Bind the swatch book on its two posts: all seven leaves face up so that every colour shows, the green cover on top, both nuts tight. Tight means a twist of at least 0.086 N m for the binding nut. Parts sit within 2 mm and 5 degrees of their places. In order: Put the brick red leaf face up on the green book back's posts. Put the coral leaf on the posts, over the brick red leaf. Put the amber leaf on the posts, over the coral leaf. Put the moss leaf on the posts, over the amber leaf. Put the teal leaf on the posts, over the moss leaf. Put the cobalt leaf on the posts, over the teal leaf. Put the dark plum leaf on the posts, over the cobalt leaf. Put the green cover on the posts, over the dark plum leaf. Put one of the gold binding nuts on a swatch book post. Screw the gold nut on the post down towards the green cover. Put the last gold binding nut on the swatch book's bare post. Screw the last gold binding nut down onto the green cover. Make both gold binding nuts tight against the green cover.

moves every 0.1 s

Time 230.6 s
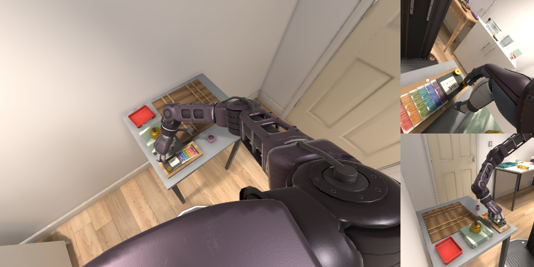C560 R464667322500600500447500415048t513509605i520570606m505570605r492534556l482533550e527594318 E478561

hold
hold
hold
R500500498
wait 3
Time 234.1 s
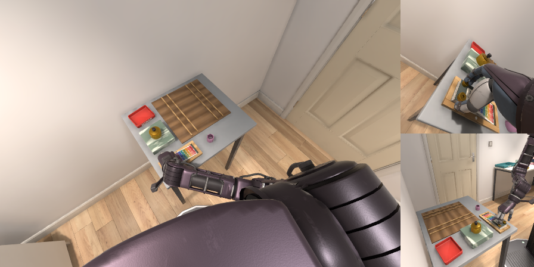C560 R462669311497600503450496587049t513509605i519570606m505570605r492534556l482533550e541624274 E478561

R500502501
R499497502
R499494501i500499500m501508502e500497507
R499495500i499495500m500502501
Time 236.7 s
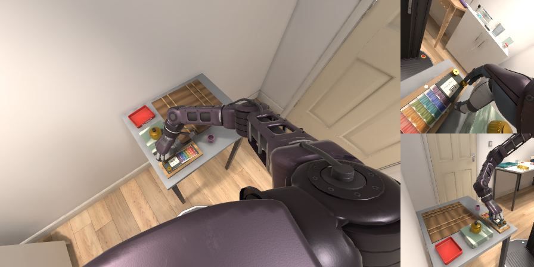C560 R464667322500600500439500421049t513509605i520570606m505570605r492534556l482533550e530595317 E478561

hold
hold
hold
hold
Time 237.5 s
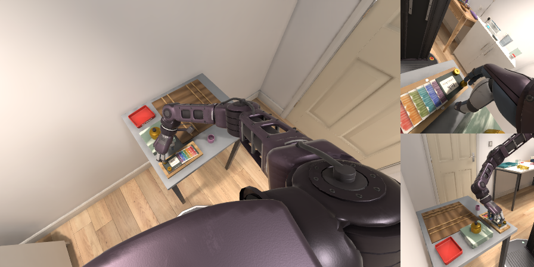C560 R464667323500600500447500415049t513509605i520570606m505570605r492534556l482533550e527595317 E478561

hold
R499501499
R499504499
R500507499
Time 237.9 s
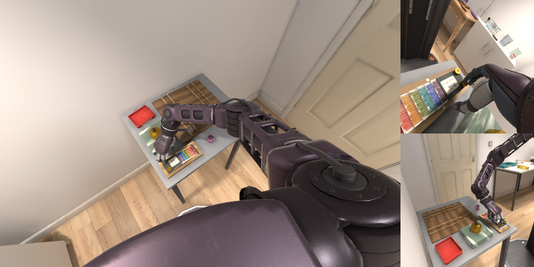C560 R464668323500600500447500415049t513509605i520570606m505570605r492534556l482533550e526595317 E478561

R500509499
R500511499
R500514499
R500517499501502499500
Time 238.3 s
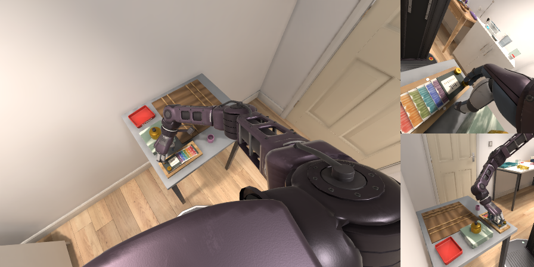C560 R463669323499600499447498415048t513509605i520569605m506569605r492534556l482533550e524597317 E478561

R503517498502514498500
R507517496503527497500i499502501
R508517495503533497500m499503502e538506497
R508517494503535497500
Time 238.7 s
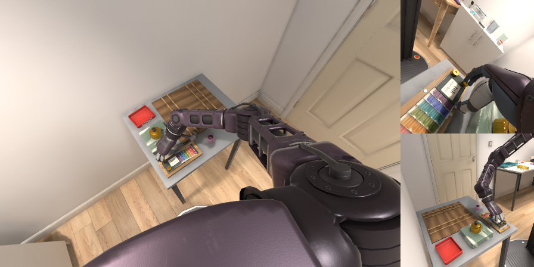C560 R464669322498600498422497437046t513509605i520568605m506568604r492534556l482533550e535598317 E478561

R506517493502535497500m499504502
R505517492502535496500i499503501
R504517491501535496500i498504501m499505502
R503517490501535496500m499506502
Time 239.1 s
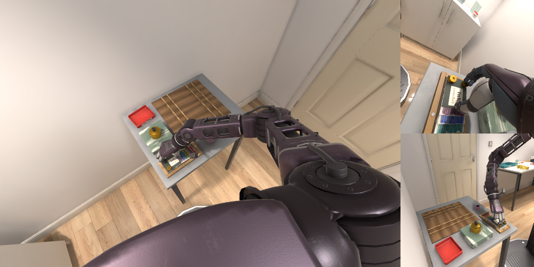C560 R465669319497600499403497477046t513509605i520567604m505567604r492534556l482533550e547599314 E478561

R502517490500535496500
R501517491500535495500m500508503
R500516491500535495500i500506502m501509503
R499516491499535495500i500507502
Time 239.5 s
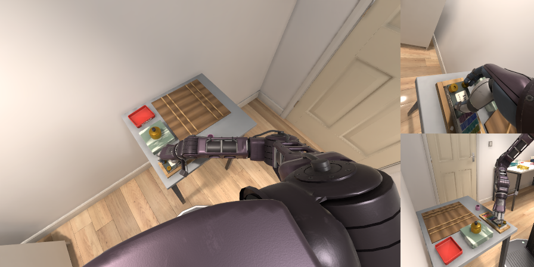C560 R465669315496600501406496533045t513509605i519565605m504568604r492534556l482533550e552611299 E478561

R497516491498536495500i500509502m501509503
R496517492498536495500i500511501
R495517493498535495500i501512501
R495517494497532496500i501513500m501507502
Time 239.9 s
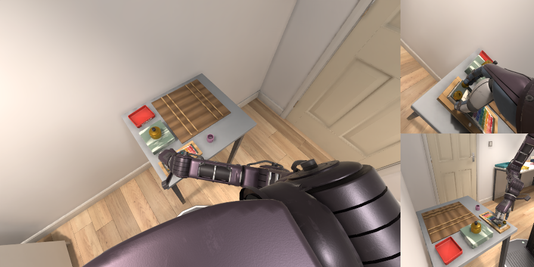C560 R463669313496600502430496571046t513509605i519564606m505571605r492534556l482533550e546622280 E478561

R497517496497521496500i501514500
Ri502515500m501505502
R500517500496502496500i502516500m501503502
Ri503517499m501502502
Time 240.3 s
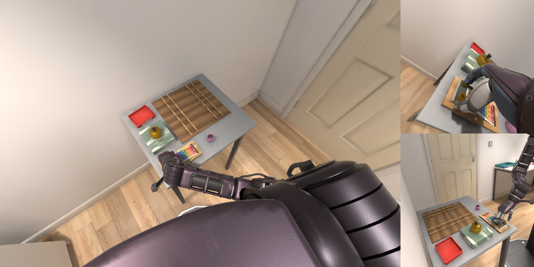C560 R462669311497600504450495587048t513509605i519565605m506574605r492534556l482533550e541624274 E478561

Ri503518499m501501502
R500515500i503519499m500500502
R500509500i503517499m500499503
R500501500i501506499m500499503
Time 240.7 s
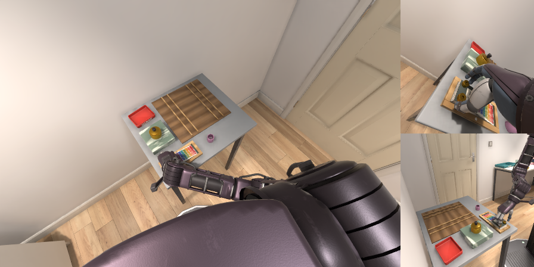C560 R462669311497600504450496587055t513509605i521580605m506573604r492534556l482533550e541624274 E478561

R501496499i499492501m500499503
R501495499i498488501
R500495499i499489501m500498500
Ri499494500m500498498
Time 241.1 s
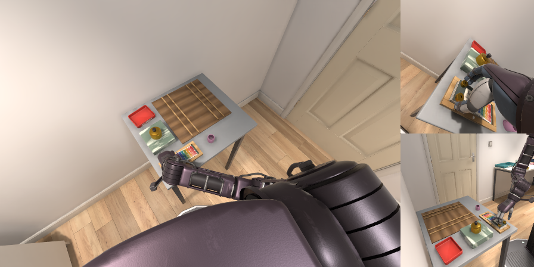C560 R464667310500600500450500587051t513509605i520572605m506572607r492534556l482533550e542624273 E478561

R499500500
hold
hold
hold
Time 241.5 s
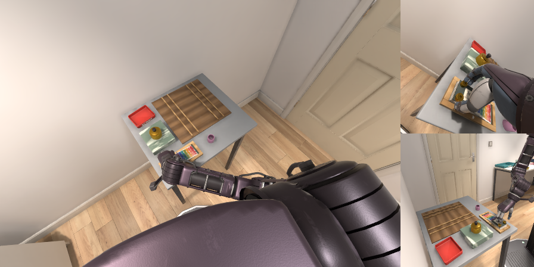C560 R464667310500600500450500587049t513509605i520570605m506570605r492534556l482533550e542624273 E478561

R503500504500477500500
R507500508500455500500e535477550
R509501511500446500500e533466563
R507501512499446500500
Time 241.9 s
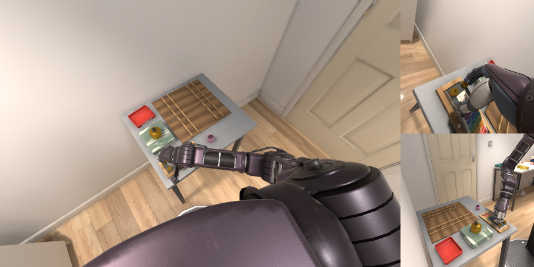C560 R466667313501600501409500541049t513509605i520570605m506570605r492534556l482533550e551616290 E478561

R504500512499449500500
R502499513499451500500
R500499514499452500500
R497500515499453500500
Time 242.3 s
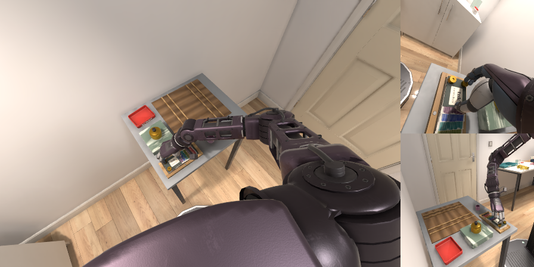C560 R467667318501600500404501471049t513509605i520570605m506570605r492534556l482533550e549599312 E478561

R496499510499463501500
R497498503500482501500
hold
R500499498500499500500
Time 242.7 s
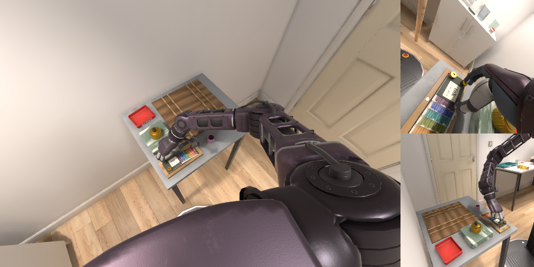C560 R466667320500600500414500448049t513509605i520570605m506570605r492534556l482533550e542596316 E478561

hold
hold
R499504499
R499507499
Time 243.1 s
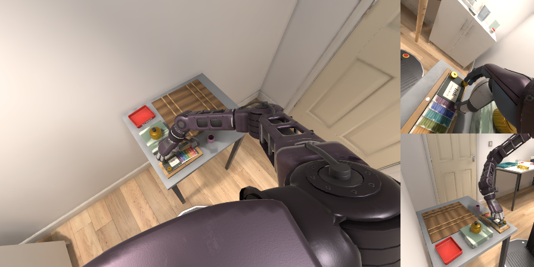C560 R466668320500600500415500448049t513509605i520570605m506570605r492534556l482533550e542596316 E478561

R499510499
R500512499
R501514499
R501516499501502498500m499502501
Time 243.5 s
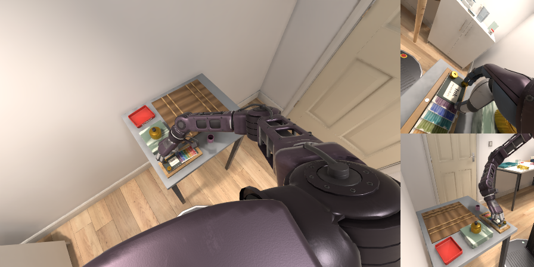C560 R465669321498600499414498449047t513509605i520568604m506568604r492534556l482533550e540598316 E478561

R503517497501513497500
R505517495501524497500
R506517494501529496500i500502501m499504502
R505517492500530496500m499504502
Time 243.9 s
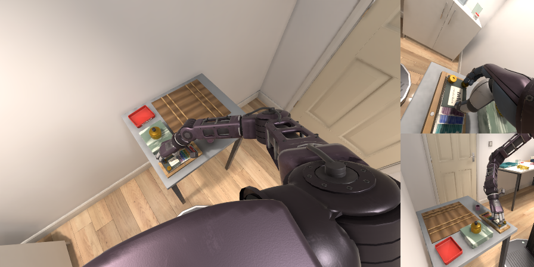C560 R465669319497600499403497475046t513509605i520566604m506569604r492534556l482533550e546599314 E478561

R504516491500531496500i500504502
R503516491500531495500m499503503
R502516491500531495500i501508502
R501516491500531495500i501510502
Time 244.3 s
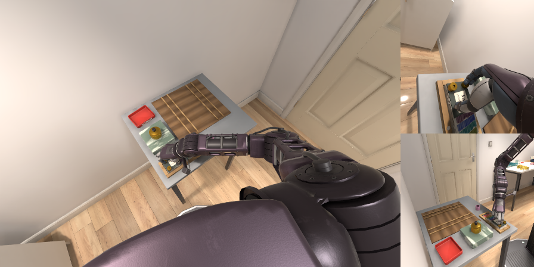C560 R465669315496600501403496525045t513509605i519562604m506571604r492534556l482533550e553608303 E478561

R500516491499531495500i502513502
R499516492498532495500i503514502m499501503
R498517492498531495500i503516501
R497517492497531495500i504517501m498499503
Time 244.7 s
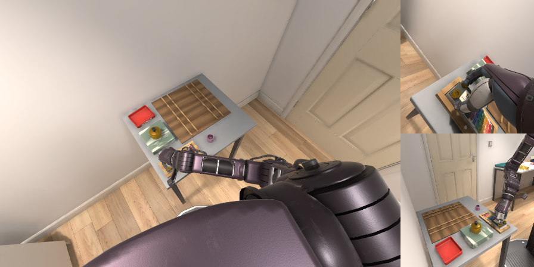C560 R464669313496600502421495561046t513509605i518562605m506573605r492534556l482533550e550619286 E478561

R496517493497531496500i504518500m498498502
R496517494497529496500i504518500
R498517497496518495500i504518499m498495502
R500517499496507495500i504519499
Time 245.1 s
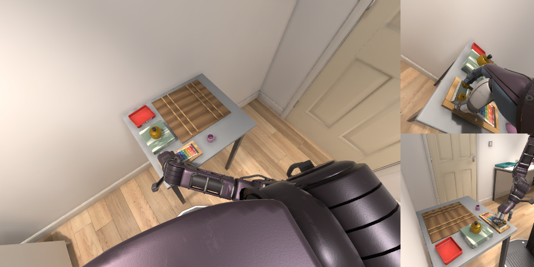C560 R462669311497600504449495586049t513509605i519566606m505575606r492534556l482533550e541624273 E478561

Rm498492502
R502517500i505520498m499491501
Rm499490501
Ri505521498m499489501
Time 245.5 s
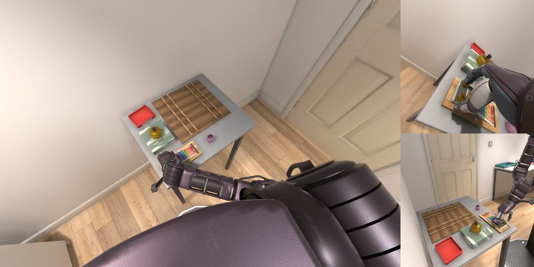C560 R462669311497600504450495586049t513509605i520566606m505575606r492534556l482533550e541624273 E478561

R501511500i505522498m499488501
R501504500i505523497m499487501
R501499500i502512498m499486500
R502495498i497491501m499487499
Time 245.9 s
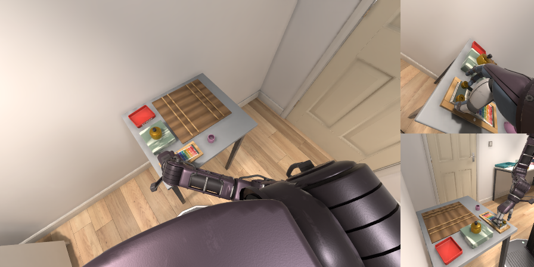C560 R464668310500600501450499586055t513509605i524587604m505565606r492534556l482533550e542624271 E478561

R502495497i496487502
R500496499i497487502m500504500
Ri499491500m501508500
Rm501508500
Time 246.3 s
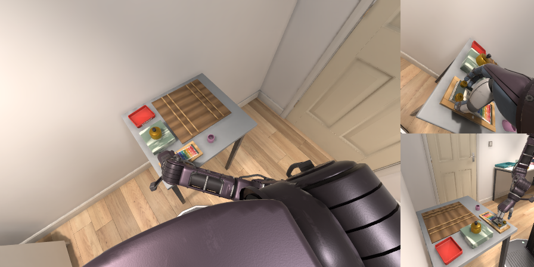C560 R464667310500600500450500586048t513509605i520571606m505567606r492534556l482533550e541624272 E478561

hold
hold
R503501503500479500500
R507501507499458500500
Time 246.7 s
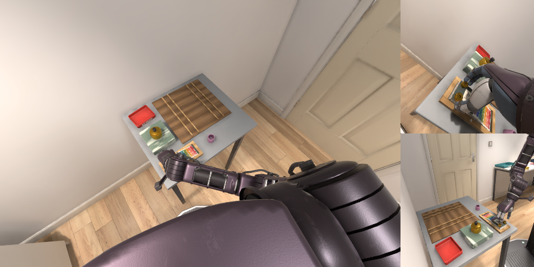C560 R465667311501600500433500574048t513509605i520570605m505569606r492533556l482533550e545623276 E478561

R509500511499451500500
R507500512499450500500e522463563
R504500512499449501500
R502500513499449501500
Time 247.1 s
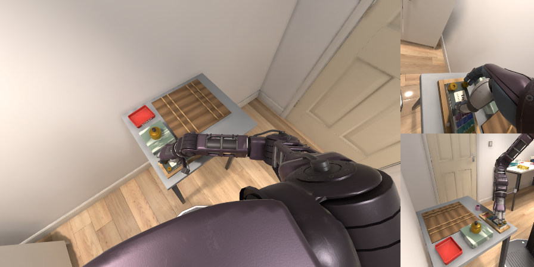C560 R467667315501600500400501509048t513509605i520570605m505570606r492534556l482533550e553609300 E478561

R500500515500450500500
R498499515500455500500
R497497509499470501500
R498498502499488501500
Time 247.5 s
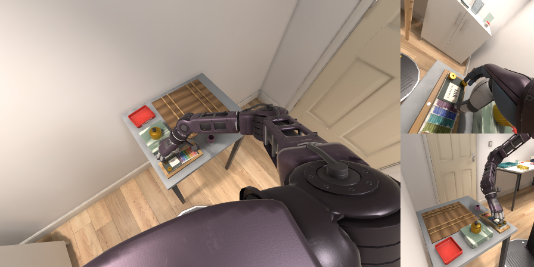C560 R467667319500600500410500457048t513509605i520570605m505570606r492533556l482533550e545597314 E478561

hold
hold
R499500499
hold
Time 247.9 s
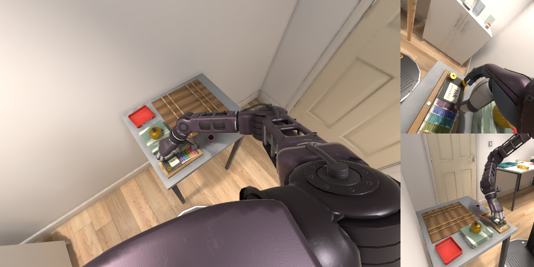C560 R467667319500600500410500456048t513509605i520570605m505570606r492533556l482533550e544597315 E478561

R499501499
R500504499
R500508499
R500511499
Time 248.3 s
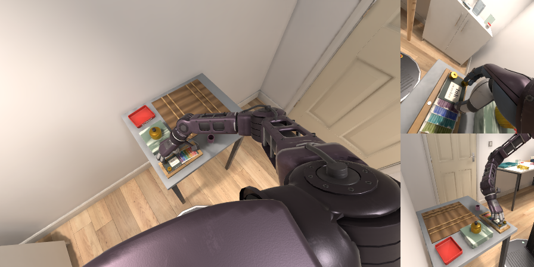C560 R466669319500600500410500456048t513509605i520569605m506569605r492533556l482533550e544598314 E478561

R500512499
R501515499m500502501
R502517498501506498500i499501501
R504517496501519497500m500504502
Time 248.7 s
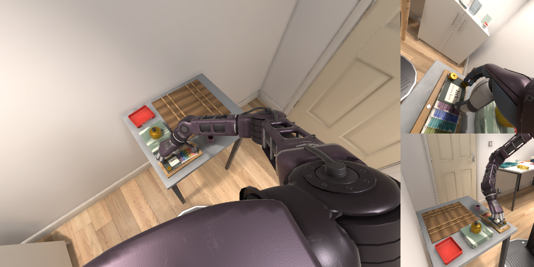C560 R465669320497600500407497463045t513509605i520567604m506567604r492533556l482533550e543599314 E478561

R505517493500529496500i499503502
R504517491500533496500i499504502m499505502e517518478
R503517490500534495500i499505502e514527467
R502517490500534495500m500505502
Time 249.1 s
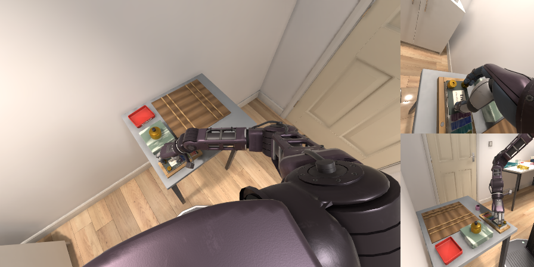C560 R465669316496600500401496510045t513509605i519564605m505569604r492533556l482533550e551605306 E478561

R501517490500534495500i500508501
R500517491499535495500i501510501
R499517491499535495500i502512501m500503502
R497516492498534495500
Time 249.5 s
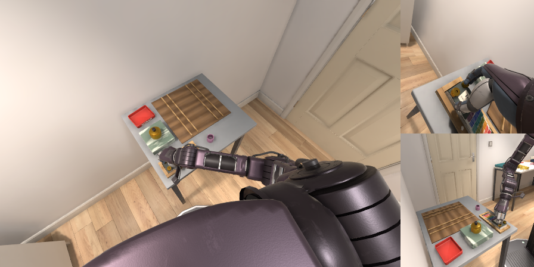C560 R464669313496600502418495557047t513509605i518563604m506574605r492533556l482533550e551617288 E478561

R496516492498534495500i503514501m499500502
R495516493497534495500i503516501m499498503
R495516494497528495500i503518501m498497503
R498516497497515496500i504519501m498495503
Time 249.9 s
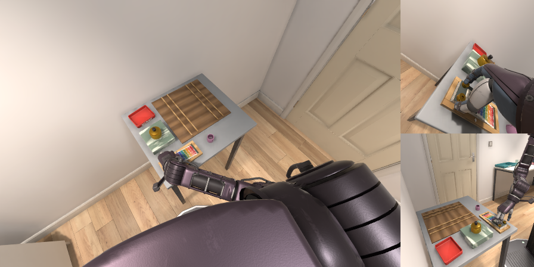C560 R462669311497600503449495586049t513509605i518565605m506576605r492533556l482533550e541625271 E478561

R501517499496505496500i504519500m497494502
Ri505518499m498492502
Ri505518498m498490501
R502514500i505519498m498489501
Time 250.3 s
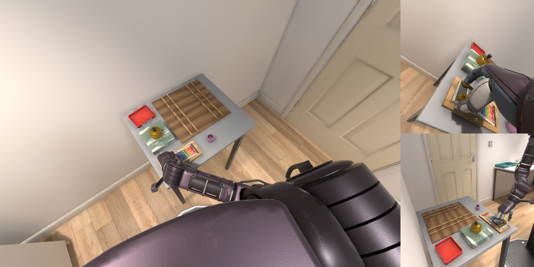C560 R462669311497600504450495586050t513509605i519567606m506576606r492533556l482533550e540625270 E478561

R502506500i505519498m497488501e500499506
R502500500m497486501
R502496500i499496500m497486500
R502495499i497487501
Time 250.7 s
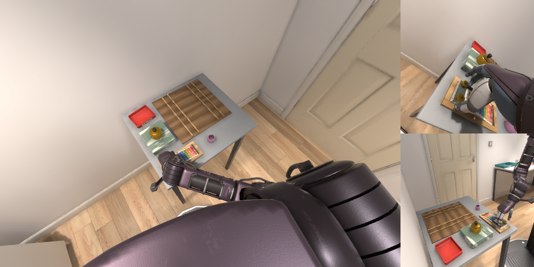C560 R464668309500600501450499587053t513509605i522581605m504567607r492533556l482533550e541625269 E478561

R501496499i497486501m500495499
Rm501497498
Rm502505499
Rm501507499
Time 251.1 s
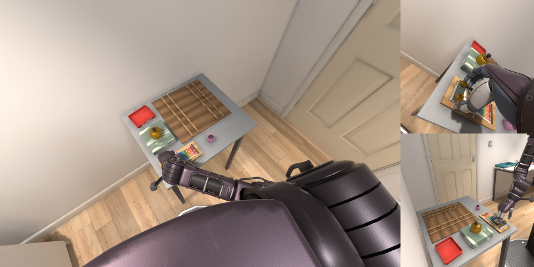C560 R464667310500600500450500587046t513509605i520570605m504564605r492533556l482533550e541625270 E478561

Rm501506500
R499500500500498500500
R502500503500481500500
R506501507500461500500
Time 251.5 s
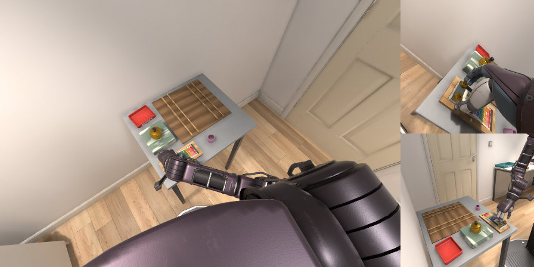C560 R464667310500600500441500581048t513509605i520570605m505569605r492533556l482533550e544624274 E478561

R509501510500451500500
R507500511499450500500
R504500512499449500500
R502500513499449500500
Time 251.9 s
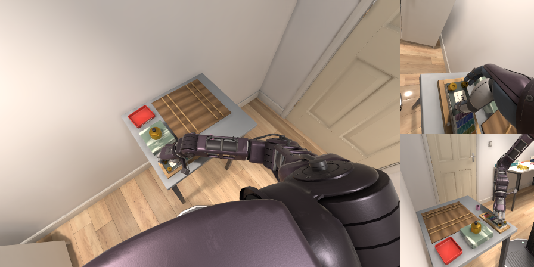C560 R467667315501600500401501510048t513509605i520570605m505570605r492533556l482533550e553611298 E478561

R500500514499451500500
R498499514499454501500
R497498509499468501500
R498498503500486501500
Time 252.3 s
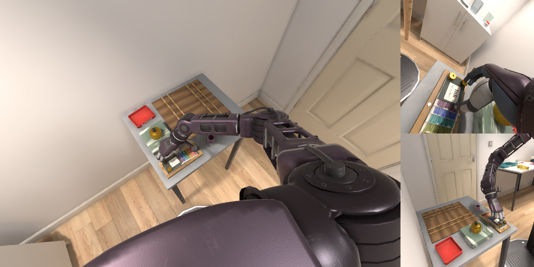C560 R467667319500600500410500457048t513509605i520570605m505570605r492533556l482533550e546599313 E478561

hold
R500500499500500500500
R499500499
hold
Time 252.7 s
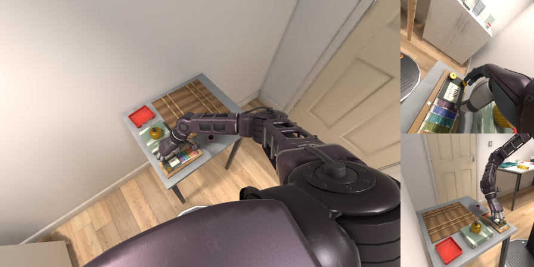C560 R467667319500600500410500456048t513509605i520570605m505570605r492533556l482533550e545599313 E478561

hold
R500503499
R500507498
R500510498
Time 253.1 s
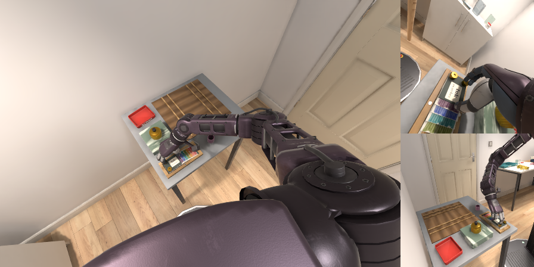C560 R467669319500600500410500456048t513509605i520570605m505569605r492533556l482533550e544600313 E478561

R499511499
R500514500
R501516499500502498500m500503501
R503517497501514497500i499501501
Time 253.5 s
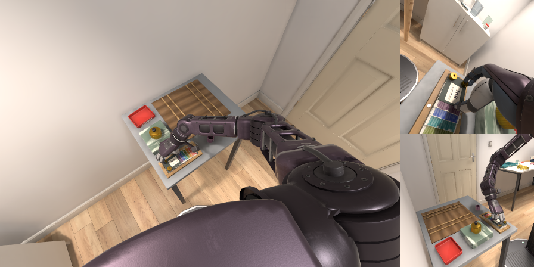C560 R465670320497600499409497459046t513509605i521567604m506567604r492533556l482533550e543601313 E478561

R505517494501526496500i499502502
R505516492501532496500i499504502m499505502
R503516491500534496500i499504502
R502517490500534496500m500505503
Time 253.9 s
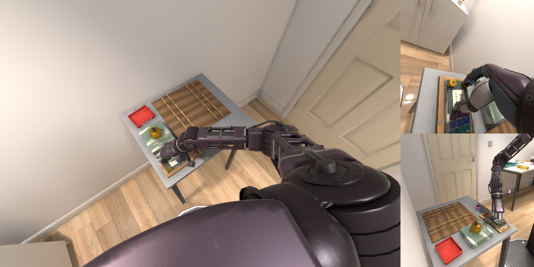C560 R466669317496600499400496499045t513509605i520565604m505569604r492533556l482533550e551605307 E478561

R501517490500534495500
R500517490499534495500i500508502
R499517491499534495500i501511502
R498517491498535495500i501513501
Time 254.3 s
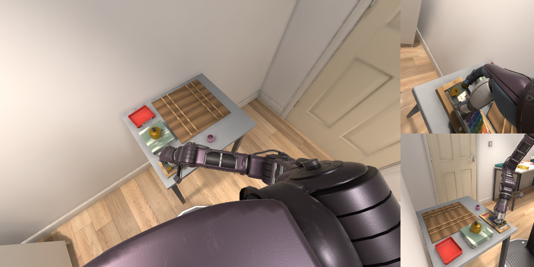C560 R465669313495600502415495552045t513509605i518562605m506572605r492533556l482533550e552617289 E478561

R497517492498535495500
R496517493497534495500i502517501
R495517494496532495500i503516501m498499502
R497517496496520495500i503518501m498497502
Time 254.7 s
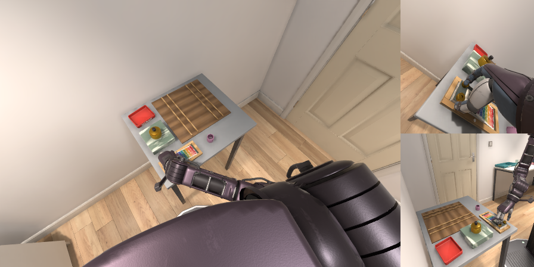C560 R463669312496600503444496583047t513509605i517561605m507575605r492533556l482533550e542625271 E478561

Ri505521500m497495502
R501517499496502496500i505520500m497494502
Ri506521500m497493502
Ri505523499m497491501
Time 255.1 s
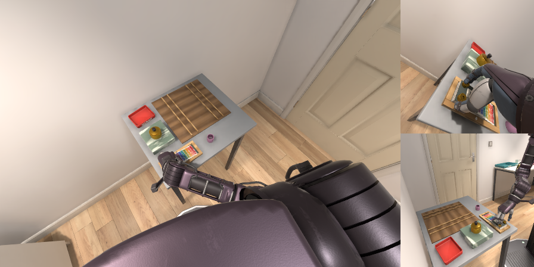C560 R462669311497600503450495586050t513509605i519567606m506575605r492533556l482533550e540625268 E478561

R501516500496500496500i506522498m497490501
R502509500m497489501
R503501498i499494500
R504496498i497485501m498490502
